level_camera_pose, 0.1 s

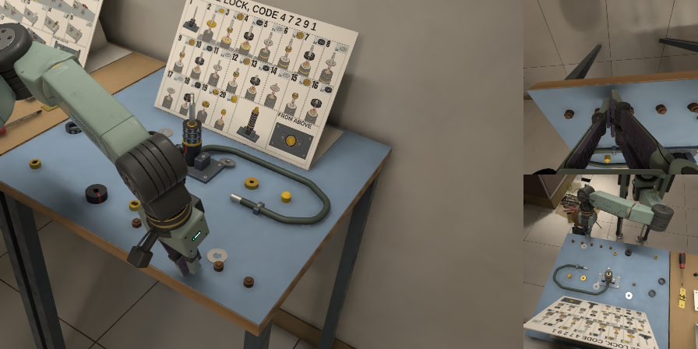R -61 648 592, 18 96 24, -81 0 59, 0. Base. Camera 679, 5 61 79, 100 -8 0
R485662398518596524419500559000 B500500500

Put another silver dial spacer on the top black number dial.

R485661398518596524419500559000
